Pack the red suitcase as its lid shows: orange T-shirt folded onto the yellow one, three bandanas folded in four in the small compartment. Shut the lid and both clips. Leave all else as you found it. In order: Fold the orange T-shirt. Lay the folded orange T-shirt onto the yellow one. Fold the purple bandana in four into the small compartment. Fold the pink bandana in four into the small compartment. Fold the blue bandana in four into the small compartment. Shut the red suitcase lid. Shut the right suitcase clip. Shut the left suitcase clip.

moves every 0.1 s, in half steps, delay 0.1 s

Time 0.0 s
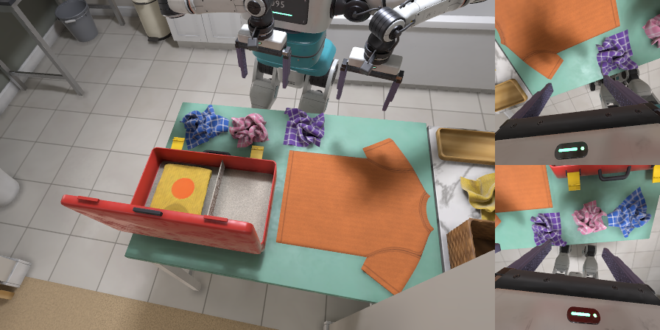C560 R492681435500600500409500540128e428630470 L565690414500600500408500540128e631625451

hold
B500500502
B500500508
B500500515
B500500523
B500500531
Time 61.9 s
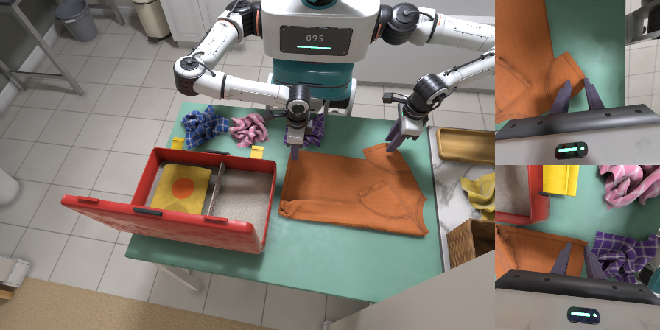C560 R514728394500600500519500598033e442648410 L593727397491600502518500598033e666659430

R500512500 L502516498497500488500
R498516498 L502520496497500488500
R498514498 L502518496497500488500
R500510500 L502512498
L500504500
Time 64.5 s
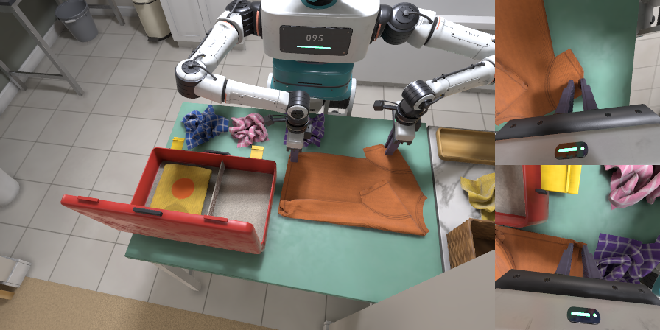C560 R514732393500600500519500598022e442650410 L593732395500600500519500598017e663663423

R498506496 L500506494
R498508496502500500497 L500506494500500500496
R498508494 L498506494
R498506494500500500497 L498506496500500500497
R498508494 L500506494
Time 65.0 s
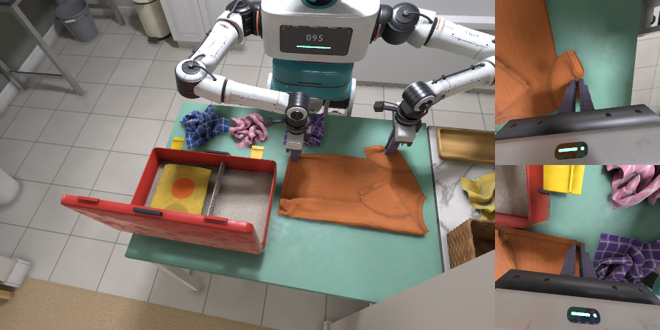C560 R514732392500600500519500598010e442650410 L593732394500600500519500598009e663663422

R498508494 L500506494
R498506494 L500506494
R498506494 L500506494
hold
hold
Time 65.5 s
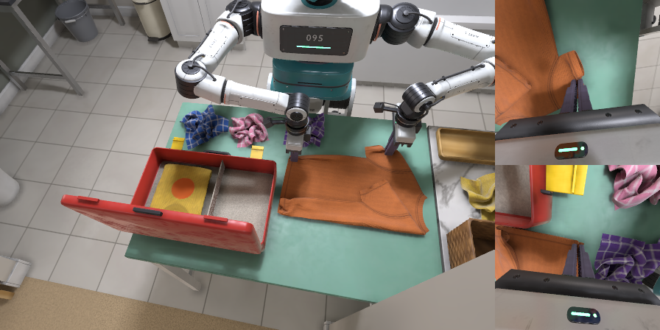C560 R514732391500600500519500598006e442651410 L593732393500600500519500598004e662663422

R500508498
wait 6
R498506496502500500500 L498498492502500498500
R498502494506500500500 L497490484506500498500
R498498492508500500500 L495482480508500500500
R500496494508500498500 L495476482508500500500
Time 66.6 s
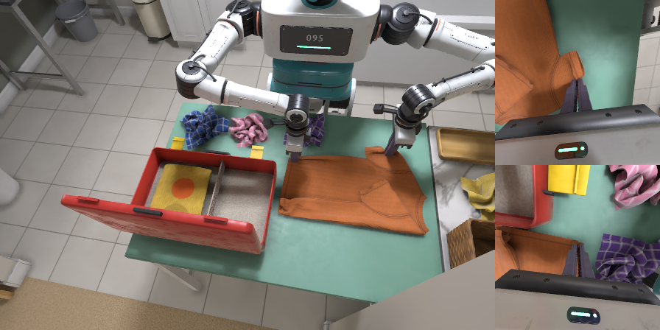C560 R514732391500600502519498598006e442651410 L593731392501600502519498598004e661664420

R500492494508500498500 L497474480508500498500
R498490492508500498500 L495472478508500498500
R500490492510500497500 L495472476508500498500
R500490492510500497500 L494472474510500497500
R498490492510500499500 L494470472510500497500
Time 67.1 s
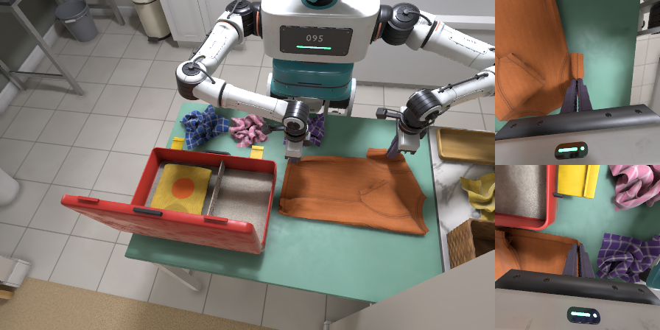C560 R513730389502599510519490598006e443651409 L591724386502599510519490598004e657664413

R498490492510500499500 L494470472510500497500
R500490492512500497500 L494472472512500497500
R497490490512500497500 L494474472512500497500e472488468
R497490490512500497500 L492474470512500497500e474476470
R498492492512500497500 L492476470512500497500e472474470
